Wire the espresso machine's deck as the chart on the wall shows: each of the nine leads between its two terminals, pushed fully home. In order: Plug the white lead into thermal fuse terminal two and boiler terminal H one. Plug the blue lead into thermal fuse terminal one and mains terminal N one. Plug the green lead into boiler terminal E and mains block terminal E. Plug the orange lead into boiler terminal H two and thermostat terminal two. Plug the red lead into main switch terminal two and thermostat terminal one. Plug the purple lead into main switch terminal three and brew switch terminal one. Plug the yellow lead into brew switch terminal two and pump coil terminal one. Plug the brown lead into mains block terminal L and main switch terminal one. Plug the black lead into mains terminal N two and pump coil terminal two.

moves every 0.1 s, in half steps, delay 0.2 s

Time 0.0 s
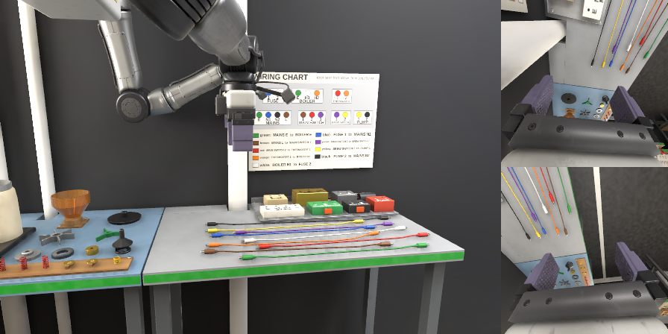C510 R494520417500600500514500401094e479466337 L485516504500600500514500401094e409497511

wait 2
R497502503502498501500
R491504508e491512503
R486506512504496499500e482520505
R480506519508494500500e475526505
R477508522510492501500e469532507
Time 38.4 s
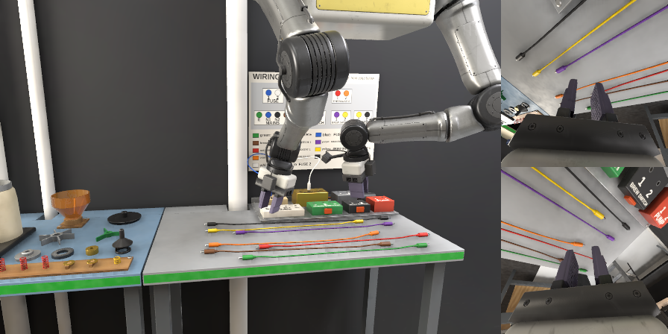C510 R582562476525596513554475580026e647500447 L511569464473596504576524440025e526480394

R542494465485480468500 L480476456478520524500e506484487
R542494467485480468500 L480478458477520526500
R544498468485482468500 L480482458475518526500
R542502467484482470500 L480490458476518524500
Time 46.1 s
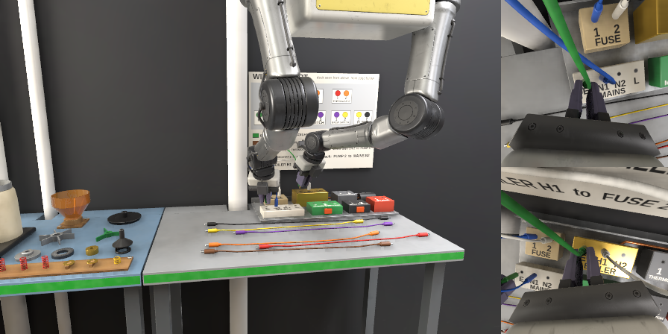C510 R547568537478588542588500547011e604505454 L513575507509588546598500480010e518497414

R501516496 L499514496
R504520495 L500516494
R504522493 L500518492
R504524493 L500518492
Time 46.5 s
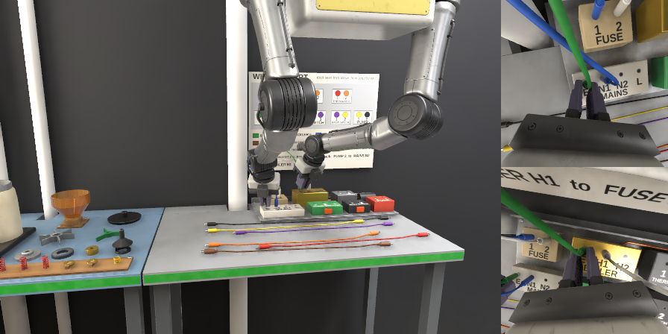C510 R547571537478588542588500547011e604505454 L513577508509588547598500480010e518497415

hold
L502512494
hold
hold
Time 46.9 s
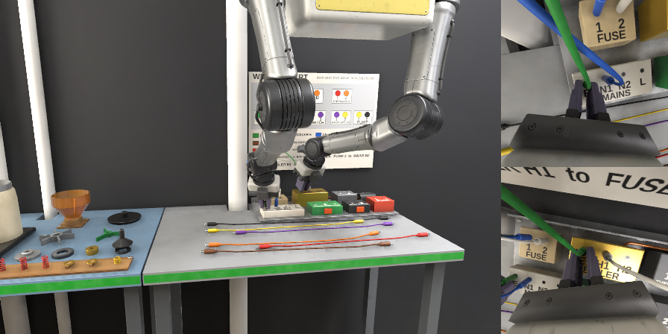C510 R547572537477587543588500547011e604505454 L513579507509587548598500480010e517498415

hold
R501508496 L501506496
R501504498496500499510 L501502498496500501510
R501502498
L501502498498500499500
hold
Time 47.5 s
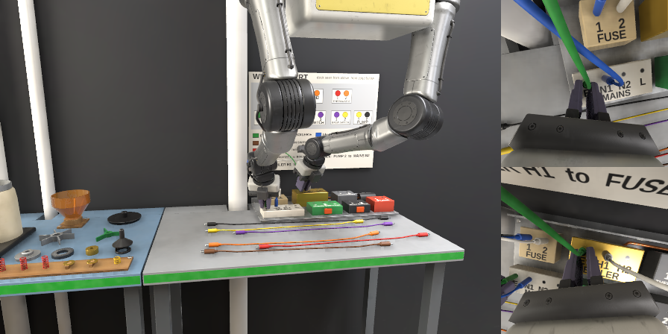C510 R547572537477588543588500547011e604505455 L513579507509588546598500480016e518498415

hold
hold
R501496498 L499498496
R505474489 L495486475
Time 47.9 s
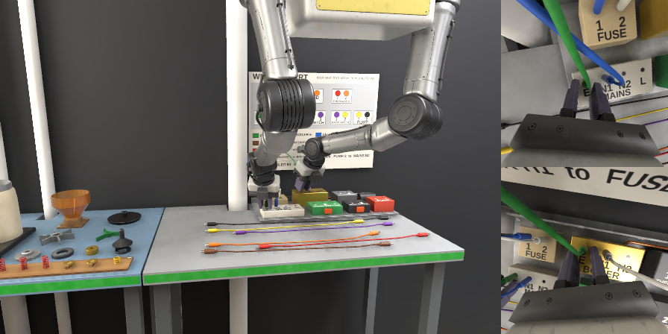C510 R547573536477588542588500547021e604505455 L513579507510588546598500480020e517498415

R514452475499498497500 L489476448e500474452
R523442453496494492500 L483470421494504506500
R527446439494490486505 L481472412490510513505
R527472439493484477500 L478484428484516518500
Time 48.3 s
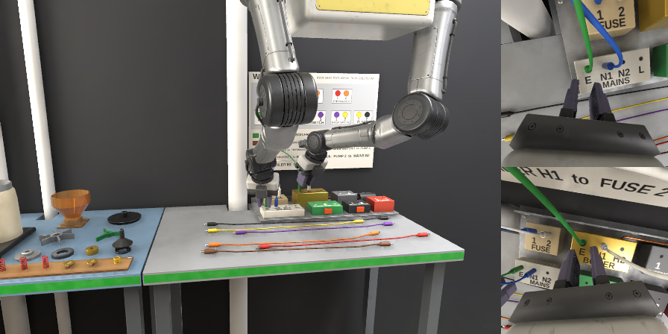C510 R549566533478589541588500548021e605505451 L511576500509588546598500480020e517495410

R524500445492480472500 L479496447478518523500
R526514450491478468500 L478502462477518526500
R529514448489478467500 L481500461477520526500
R529512448489478469500 L478498457475520526500
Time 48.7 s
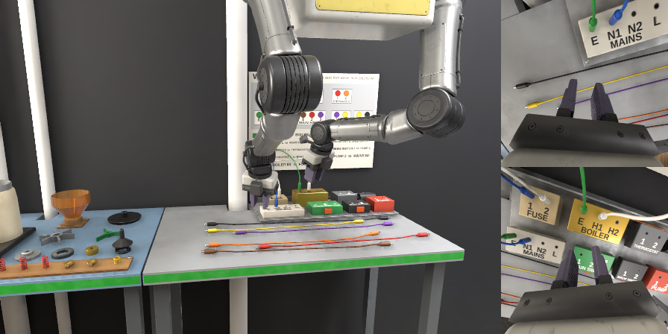C510 R554561521489593534580488559026e609503442 L507573486501594533594511468025e517489401

R528508452489478469500 L475494461476520524500
R529506453489478469500 L475492465478520524500
R531504453489478469500 L473488464477520526500
R531502455489478467500 L473486464477520526500
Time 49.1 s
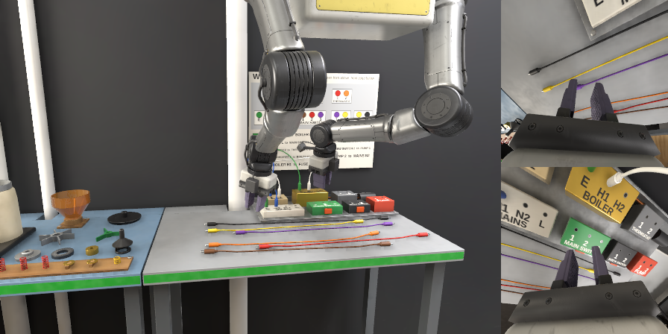C510 R561563510506596526565476572026e612502440 L502572478487598518585520452025e518487399

R530498459491478468500 L473482466477520526500
R530496459489478469500 L468478469477520526500
R531494460489478469500 L470478470475520526500
R530492463489478469500 L472478470476520524500
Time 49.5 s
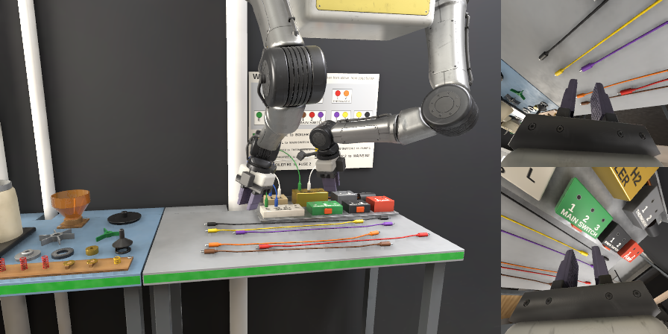C510 R567563501524595522546469583026e615501438 L496568470470595505572526436025e518486397

R530490465489478469500 L469476471478520524500
R530492465489478469500 L468482473477520526500
R528494465491478468500 L470490474477520526500
R529500467491478468500 L472498475477518526500
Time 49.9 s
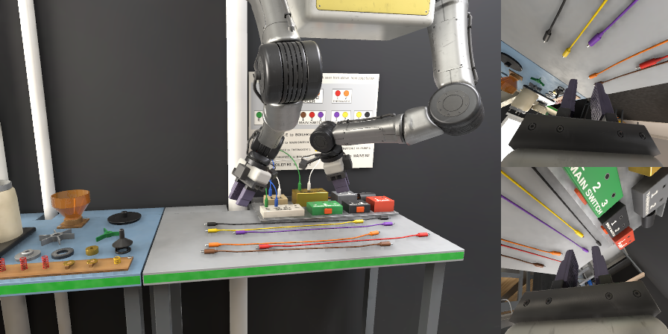C510 R574561492543588519522469592026e618500436 L489563463451587494555525420025e515484394

R528504465489478469500 L471504472477518526500
R529510467489478469500 L473512473478520524500
R529514467491478470500e493492483 L473520473476520524500
R527522467491478470500e476484469 L473528473475520526500
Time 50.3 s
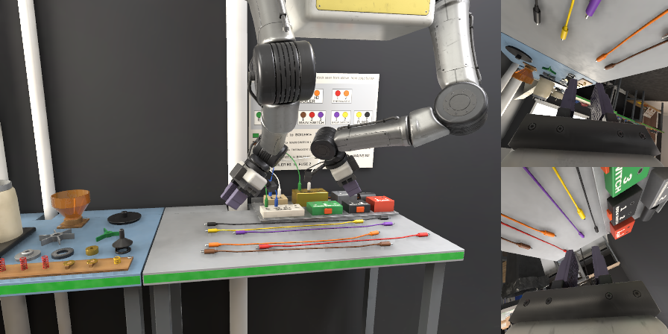C510 R580562485559578522500473596026e620500436 L483564458434574489538520410025e512485394

R525526462489478469500e476488476 L475534473477520526500
R524530463489478467500 L479538474478520524500
R523534465491478470500 L481538479478520524500
R520536469491478470500 L484532484481516521500
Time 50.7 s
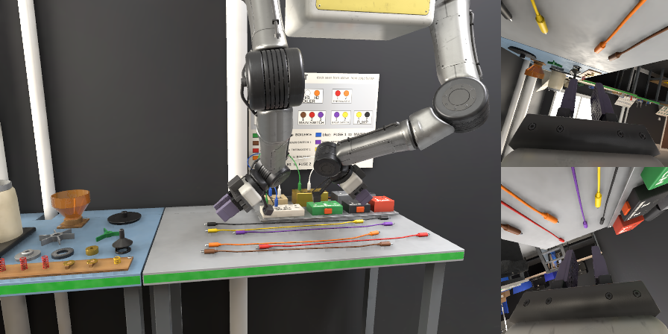C510 R585566478570566526481482597026e617498431 L478570453421561488523511403025e510487397

R518536470491480470500 L489524488484512516500
R514530475491482474500 L494514494491508508500
R510524480491486481500
R506514487495492490500 L501500498500500500500
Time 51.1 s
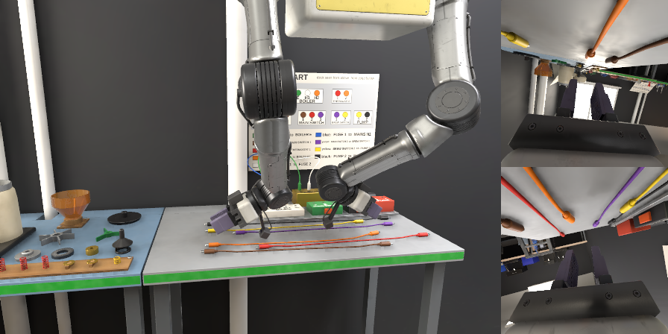C510 R590574472579551534464494593026e614499434 L475576449412547490512500401025e508491402

hold
R500500500500500500500 L502500501
hold
hold
hold
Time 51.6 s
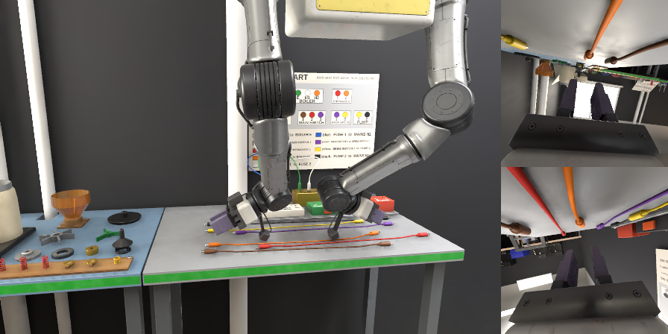C510 R591576469580547537459500591026e612500436 L475576449412547490511500401025e507491402

R497524501500502500491 L499524502500498500491
R496548505500504500500 L499548504500496500500
R498550508 L498550508
R499536504 L499538504
R501520498 L501522498
